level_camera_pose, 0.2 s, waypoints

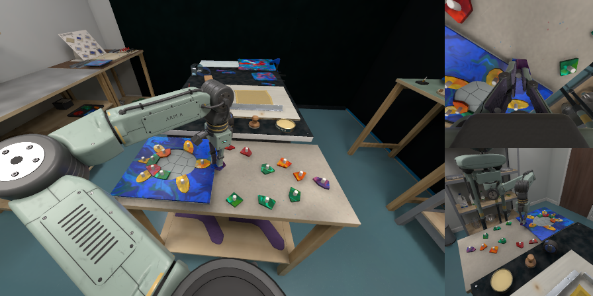R -14 423 403, 0 100 0, 49 0 -87, 10. Base. Camera 495, 0 67 74, 100 0 0
R496606351500600500549500413010 B500500500

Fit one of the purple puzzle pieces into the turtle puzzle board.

R483605354500600500573500432008
